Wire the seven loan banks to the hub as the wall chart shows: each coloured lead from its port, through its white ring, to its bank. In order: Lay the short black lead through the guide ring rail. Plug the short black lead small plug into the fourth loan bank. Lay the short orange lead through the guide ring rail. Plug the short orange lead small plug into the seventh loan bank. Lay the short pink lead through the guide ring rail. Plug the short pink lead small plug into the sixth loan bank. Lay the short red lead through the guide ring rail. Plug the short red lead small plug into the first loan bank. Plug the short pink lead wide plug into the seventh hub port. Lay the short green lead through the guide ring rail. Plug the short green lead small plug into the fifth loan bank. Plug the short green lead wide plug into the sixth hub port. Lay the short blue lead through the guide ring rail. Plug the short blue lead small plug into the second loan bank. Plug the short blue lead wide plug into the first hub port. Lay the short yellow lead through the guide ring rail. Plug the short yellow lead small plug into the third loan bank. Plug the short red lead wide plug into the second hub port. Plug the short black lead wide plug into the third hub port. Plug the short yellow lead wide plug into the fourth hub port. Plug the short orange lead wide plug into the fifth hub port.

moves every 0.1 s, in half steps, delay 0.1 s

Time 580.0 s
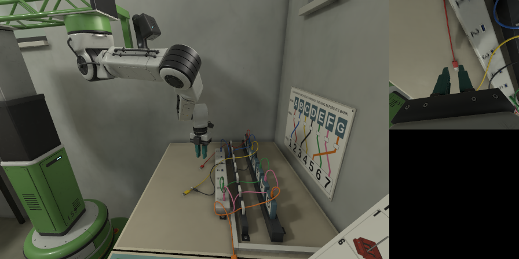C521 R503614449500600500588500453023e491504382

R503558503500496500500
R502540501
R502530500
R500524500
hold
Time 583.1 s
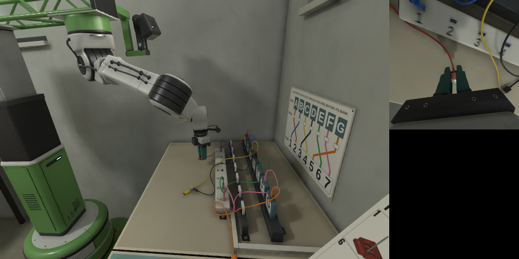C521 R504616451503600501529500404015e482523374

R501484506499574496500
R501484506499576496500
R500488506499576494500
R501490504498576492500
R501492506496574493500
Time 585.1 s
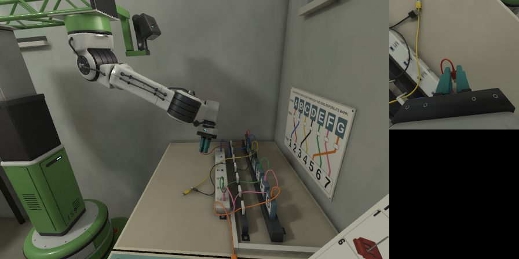C521 R505612457469591472433500574015e490536398

R501500510493572512500e489520499
R500502508495574514500e485522491
R508506506495574514500
R516512506498570515500
R532524504500556515500
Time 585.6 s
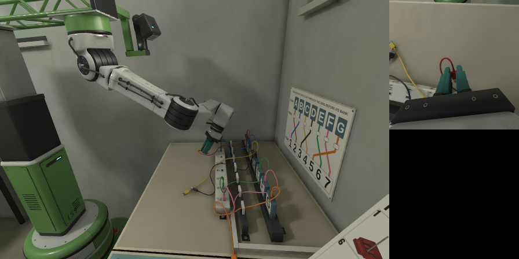C521 R506613459448585493487500599015e487540397

R543530497499538513500
R536520497500520506500
R526504497500506498500
R520494499500500492500
R518490499499500488500
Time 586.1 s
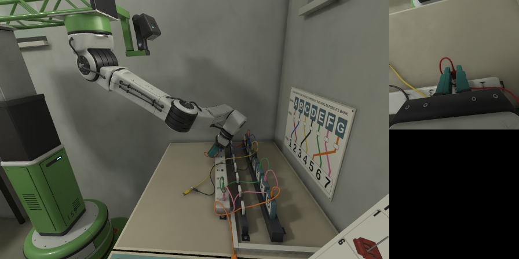C521 R514617459443582506511500599015e487543401

R524490498500500485500
R526492497498498484500
R524494496498500486500
R520496497499500488500
R512498497500500492500e505490495
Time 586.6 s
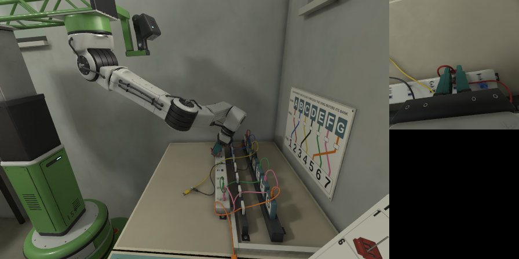C521 R519615459452587505511500599015e487542399

R506500499
hold
hold
hold
R498488499500500498492
R494478500501500496492
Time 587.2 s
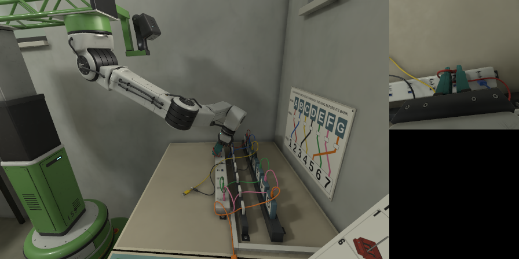C521 R520615459453588505511500599015e487540398

R500474498506500490492
R509478496510500483500
R521488493514500476500
R523500492518500473500
R515514496511500481500
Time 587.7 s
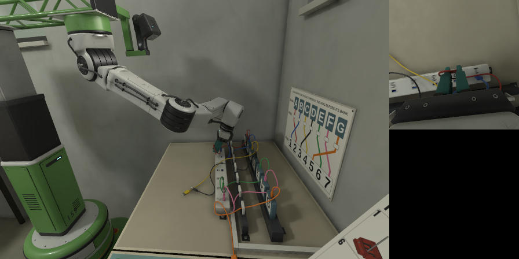C521 R522611457466593512510491599014e482541388

R506520499
R500516500
hold
hold
R500502500500500500500
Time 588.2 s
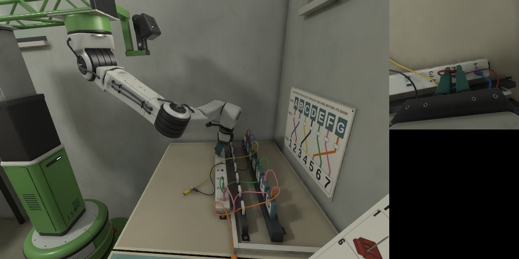C521 R524613457472595516510486599014e481543387

R502498500
R510496498
R520498497
R526498495
R528498495
R528498495
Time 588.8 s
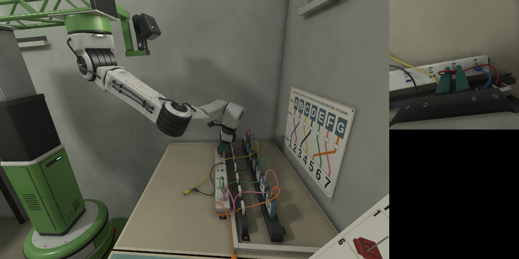C521 R528613456472595516510486599014e483541389

R524500496e513488511
R516500498
R504498499
R482498503
R469500506
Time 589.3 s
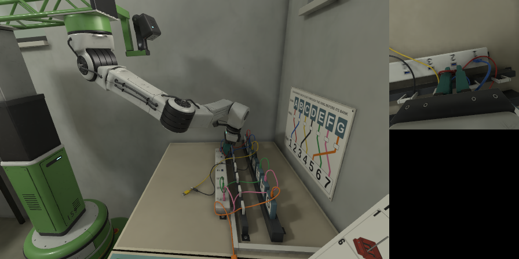C521 R532613456472595516510486599014e484540390

R473504507
R488506503
R496504499
R494504500
R491504498
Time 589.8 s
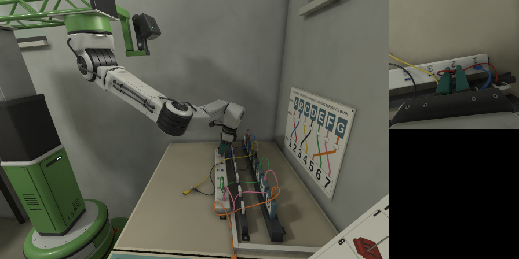C521 R527613457473595516510486599014e482542389

R493502498
R495502495
R494502493
hold
hold
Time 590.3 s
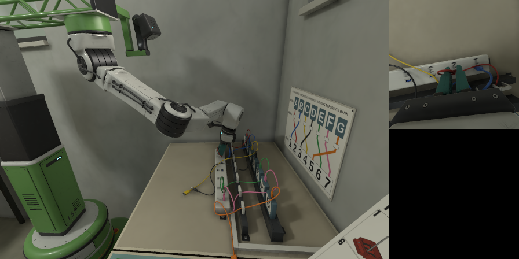C521 R527614456473595517509485598014e481542388

R497502497497496505500
R498504499497494505500
R500506498496502507500
R500506500494510510500
R500506500491504515500
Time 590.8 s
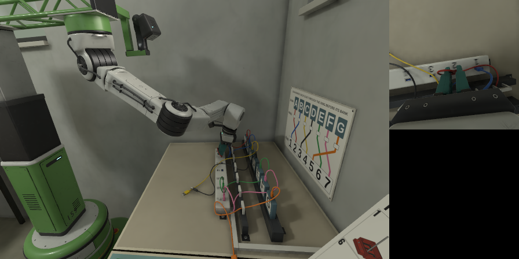C521 R527614456470594516510486599014e483542390

R502506500490496519500
R502508500489498521500
R502508500487504522500
R502508500489504519500
R502508500491500515500
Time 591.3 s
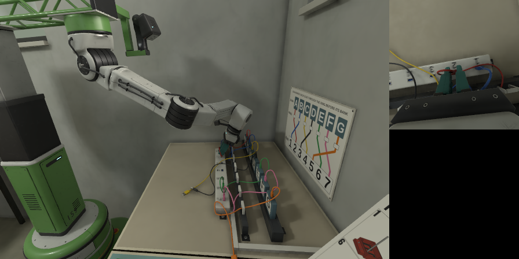C521 R528614457454588509513496599014e490539402

R500508500494498508500
hold
R500504498
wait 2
R500506498
R500510498
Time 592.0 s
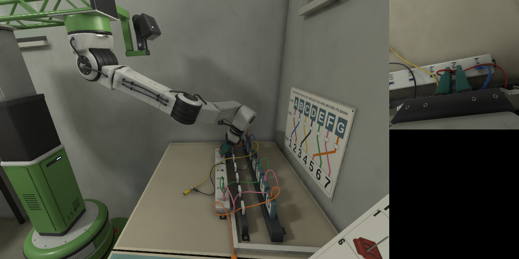C521 R528614457449586506512500599014e491539406

R500514498
R500516498
R500518498
R498520499e500502500
R498522499
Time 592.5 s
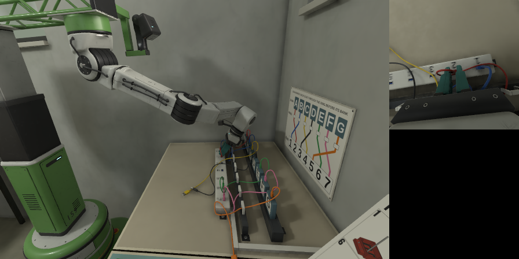C521 R528615457448585507512500599014e491539407

R498522499
hold
hold
R498510499
R498504499
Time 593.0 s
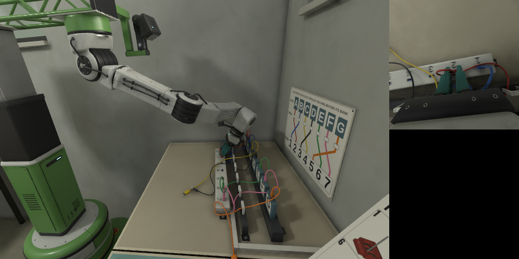C521 R529616457449586506512500599014e491539407

hold
hold
R500500500500500500500
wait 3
R500500500500500500510
R500500500500500500509
hold
hold
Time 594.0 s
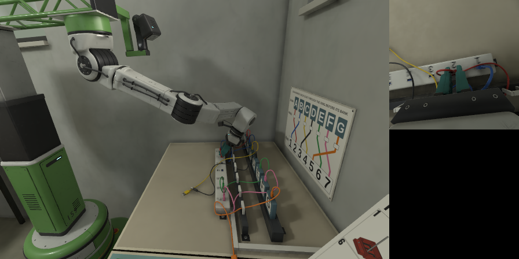C521 R528616457449586506512500599018e491539406

hold
hold
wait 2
R516472498500500498497
R531442494497498495500
R538418494489488482500
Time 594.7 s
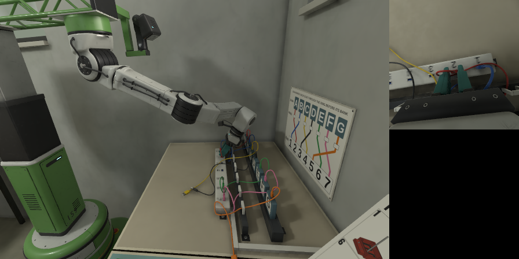C521 R531612457450586506512500599020e493536406

R530412494484474469500e517440471
R517420485484456461500
R499440471486444462500
R479470458493434471500
R464492447497428480500e474480424
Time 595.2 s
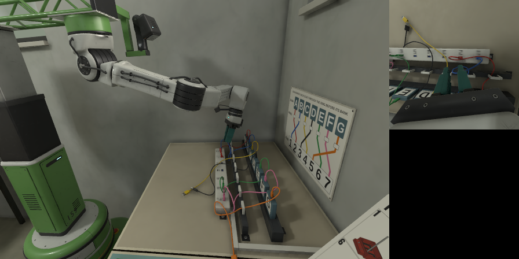C521 R535594452479596483479513597020e493524394

R456504443500426485500e467482420
R456506443503426487500e460482417
R456508443503426489500
R456508443505426488500
R456508443508426490500
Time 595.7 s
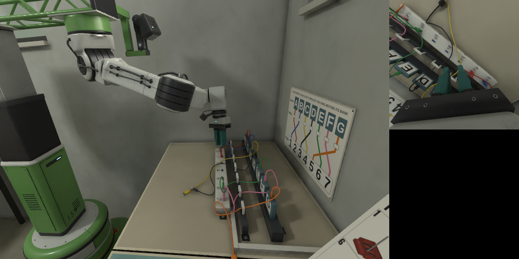C521 R524595437506598479425518564020e481519372

R456506441508426492500e425472408
R456506441510426491500e417464412
R456508441511426493500
R456508443511426495500
R456508443514426497500
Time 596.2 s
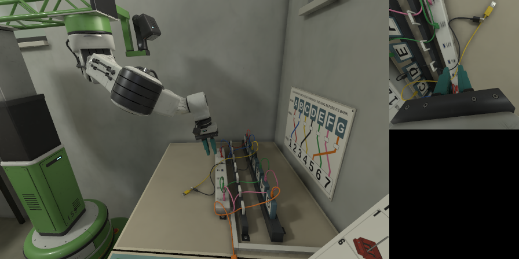C521 R512597422522597498403522505020e459511350

R453514440514426498500
R453522438512426499500
R455538437508432500500e450454476
R455552437504442501500e449492480
R456562441502450501500e444530481
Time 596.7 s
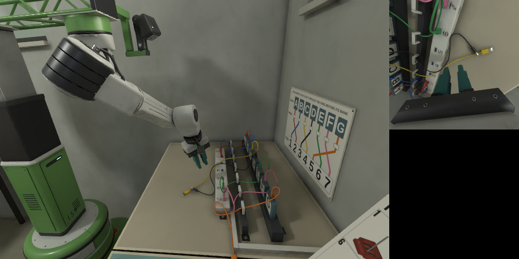C521 R500604407517596521418525448020e442500340

R460560450502458500500e445546485
R476540469500474500500e465536492
R491514488e487512497
hold
hold
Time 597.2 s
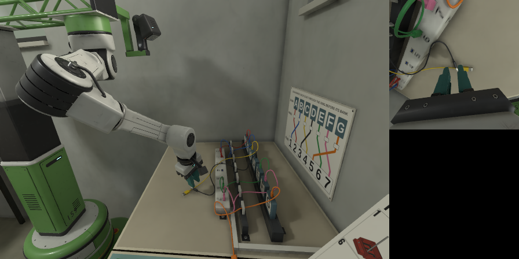C521 R493614398511596525433526430020e434506339

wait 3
R500500502
hold
hold
R498498500
hold
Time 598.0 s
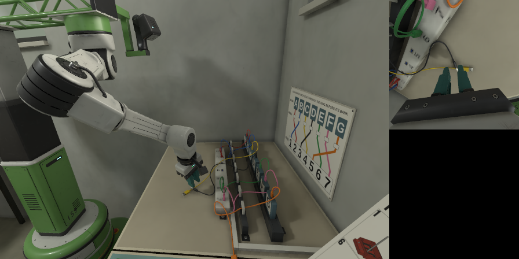C521 R494614398511596525433526430020e434507339

hold
R501524506496486493497e484544502
R502546510495474487500e469582506
R503550512495478489500e467584508
R504538507496488493500e484556510
